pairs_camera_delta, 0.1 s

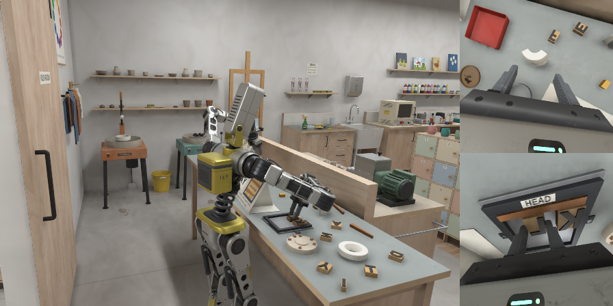R 338 333 1696, -37 93 9, 36 23 -91, 36. L 193 -17 2218, 27 74 61, 48 45 -75, 70. Base. Camera 745, 2 -97 -23

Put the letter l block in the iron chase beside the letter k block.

R: position x=+0 y=+0 z=+0 grip=+15 | L: position x=+0 y=+0 z=+0
